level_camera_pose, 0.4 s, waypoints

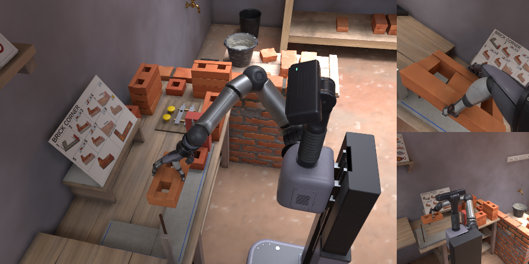R -172 1009 745, -8 93 -37, -97 1 24, 81, tips 12 -11 102, 18 99 97, 3 99 100, -12 101 95. Base. Camera 1344, -5 72 69, 100 7 0
R457752436492593463403501524081t500500500i500500500m500500500r500500500 B500500500

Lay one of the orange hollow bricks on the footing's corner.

R452751419491593463403500524081t501525504i500487505m500489502r501497501
